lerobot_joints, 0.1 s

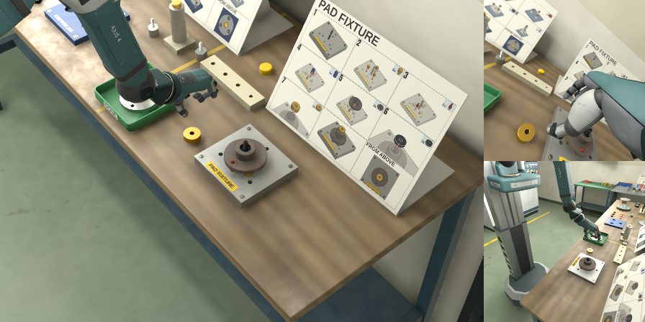R joints -9 64 102 -36 10, 653 117 130, 22 14 -97, 97 2 22, 40, tips 15 9 124, 15 84 125, 7 44 74. Torso joints 937. Camera 112 -961 1320, 34 56 -75, 85 -52 -1
{"j1.pos": -9.2, "j2.pos": 63.5, "j3.pos": 102.2, "j4.pos": -36.2, "j5.pos": 10.1, "grip.pos": 42, "thumb_x.pos": 15.2, "thumb_y.pos": 9.0, "thumb_z.pos": 124.2, "index_x.pos": 15.1, "index_y.pos": 84.1, "index_z.pos": 125.2, "middle_x.pos": 6.6, "middle_y.pos": 43.6, "middle_z.pos": 74.0, "t1.pos": 937.3}

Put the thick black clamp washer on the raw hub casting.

{"j1.pos": -13.8, "j2.pos": 63.5, "j3.pos": 102.8, "j4.pos": -37.0, "j5.pos": -1.5, "grip.pos": 41, "thumb_x.pos": 15.3, "thumb_y.pos": 8.4, "thumb_z.pos": 124.3, "index_x.pos": 15.1, "index_y.pos": 84.7, "index_z.pos": 125.3, "middle_x.pos": 6.6, "middle_y.pos": 43.6, "middle_z.pos": 73.3, "t1.pos": 937.3}
